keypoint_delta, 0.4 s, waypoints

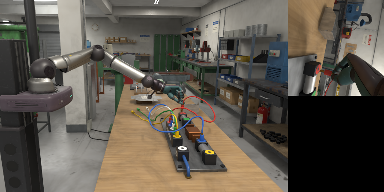R 228 328 1267, 60 54 -60, 74 -7 67, 0, tips 15 35 125, 17 52 126, 6 45 66, -10 42 59, -22 41 53. Base. Camera 450, 0 22 97, 100 -1 0

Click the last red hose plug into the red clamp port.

R501500500t501511497i501492497m500500500r500500499l500500500 B500500500
